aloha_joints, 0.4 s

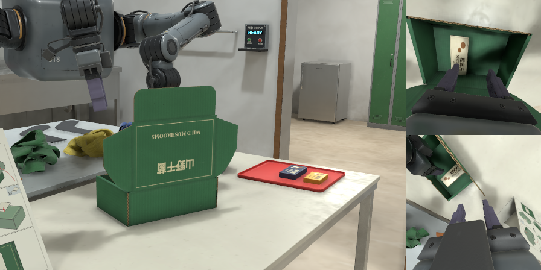R joints 118 37 -110 97 -72 21 95, 541 -177 297, 12 17 -98, 84 -54 0, 43. L joints 99 8 -112 83 -71 11 156, 510 26 132, 1 0 -100, 16 99 0, 64. Torso joints 398. Base. Camera 1584 -776 465, -74 65 -19, 65 76 3
[1.728, 0.147, -1.948, 1.448, -1.239, 0.191, 2.719, 0.68, 2.056, 0.652, -1.921, 1.701, -1.254, 0.360, 1.654, 0.46, 0.398, 0.000, 0.000, 0.000]

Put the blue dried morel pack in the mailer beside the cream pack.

[1.789, 0.444, -2.034, 1.645, -1.191, 0.168, 2.430, 0.68, 2.054, 0.651, -1.922, 1.701, -1.253, 0.358, 1.655, 0.46, 0.398, 0.000, 0.000, 0.000]
